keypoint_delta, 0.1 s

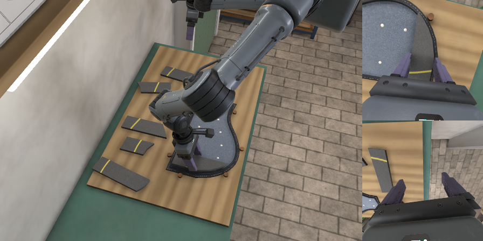R 70 976 1306, -5 100 -1, 13 2 99, 94. L 78 1059 680, 33 94 -10, -29 0 -96, 57. Base. Camera 1111, 2 78 63, 100 -3 0

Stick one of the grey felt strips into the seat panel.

R500500500 L500507500503500510497500491 B500500500
